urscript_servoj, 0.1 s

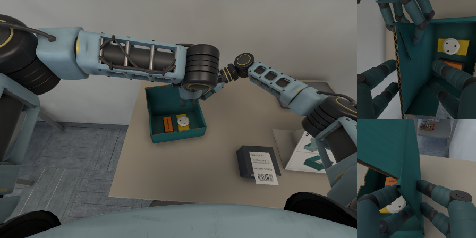R joints 65 40 -73 68 131 -68 4, 546 -92 158, -8 85 -51, 100 9 1, 2, tips 18 -13 130, 19 6 128, -19 10 129, -19 -5 127. L joints 104 7 -97 103 68 -88 102, 472 -51 250, 56 5 -82, -82 -7 -57, 45, tips 18 28 131, 19 -33 131, -19 -32 131, -19 28 131. Torso joints 721. Base. Head -3 57. Camera 123 -6 608, 54 -3 -84, -6 -100 0
servoj([1.1285, 0.6898, -1.2785, 1.1843, 2.2944, -1.1833, 0.0784]) # right
rq_move(250) # right
set_thumb([0.018, -0.013, 0.130]) # right
set_index([0.019, 0.006, 0.128]) # right
set_middle([-0.019, 0.010, 0.129]) # right
set_ring([-0.019, -0.005, 0.127]) # right
servoj([1.8101, 0.1247, -1.6983, 1.7970, 1.1872, -1.5376, 1.7791]) # left
rq_move(153) # left
set_thumb([0.018, 0.028, 0.131]) # left
set_index([0.019, -0.033, 0.131]) # left
set_middle([-0.019, -0.032, 0.131]) # left
set_ring([-0.019, 0.028, 0.131]) # left
set_torso([0.721])
set_base([0.000, 0.000, 0.0000])
set_head([-0.0610, 0.9929])

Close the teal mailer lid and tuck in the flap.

servoj([1.1342, 0.6886, -1.2789, 1.1799, 2.2965, -1.1864, 0.0916]) # right
rq_move(255) # right
set_thumb([0.018, 0.004, 0.121]) # right
set_index([0.019, -0.009, 0.119]) # right
set_middle([-0.019, -0.013, 0.116]) # right
set_ring([-0.019, 0.016, 0.114]) # right
servoj([1.7656, 0.1187, -1.7349, 1.7853, 1.2056, -1.4954, 1.7861]) # left
rq_move(193) # left
set_index([0.019, -0.025, 0.130]) # left
set_middle([-0.019, -0.025, 0.131]) # left
